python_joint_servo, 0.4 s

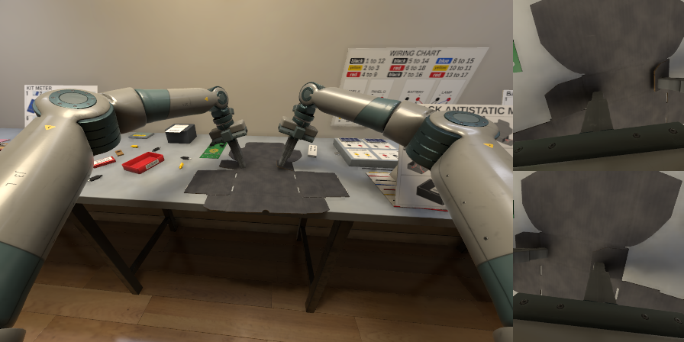R joints 105 24 -95 65 115 -84 44, 740 -102 30, 1 31 -95, -4 -95 -31, 0. L joints 111 16 -111 61 -51 76 -145, 745 58 17, -1 -31 -95, -4 -95 31, 0. Torso joints 466. Base. Head 0 32. Camera 145 0 363, 85 0 -53, 0 -100 0
right.servo_j([1.831, 0.410, -1.657, 1.140, 2.002, -1.466, 0.774])
right.gripper.move(0.000)
left.servo_j([1.933, 0.287, -1.943, 1.060, -0.886, 1.328, -2.523])
left.gripper.move(0.000)
torso.move(0.466)
base.move(0.000, 0.000, 0.000)
head.move(0.001, 0.557)

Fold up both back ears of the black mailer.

right.servo_j([1.830, 0.404, -1.683, 1.151, 2.013, -1.433, 0.779])
left.servo_j([2.030, 0.297, -2.029, 1.002, -0.943, 1.501, -2.584])
